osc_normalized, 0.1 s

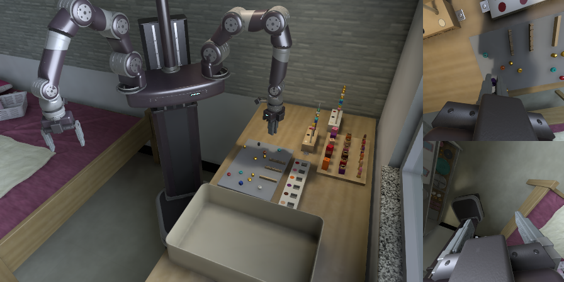R 309 -446 301, 0 0 -100, 0 -100 0, 94. L 238 404 128, 0 0 -100, 41 -91 0, 12. Base. Camera 1321 -139 951, -79 18 -59, 26 97 -4

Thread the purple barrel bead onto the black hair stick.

[0.000, 0.000, 0.000, 0.000, 0.000, 0.000, -1.00, -0.005, 0.108, 0.085, -0.002, -0.001, 0.091, 1.00, 0.000, 0.000, 0.000]
